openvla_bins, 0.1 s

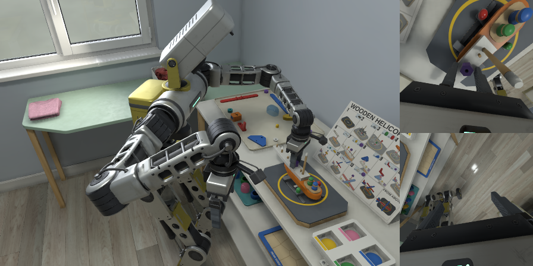R 59 178 757, 4 82 57, -34 54 -77, 110. L 386 117 1228, 5 82 57, -66 45 -60, 38. Base. Camera 917, -4 -82 -57

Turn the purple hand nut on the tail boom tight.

128 128 128 128 128 128 255 128 128 128 127 101 109 89 128 128 128
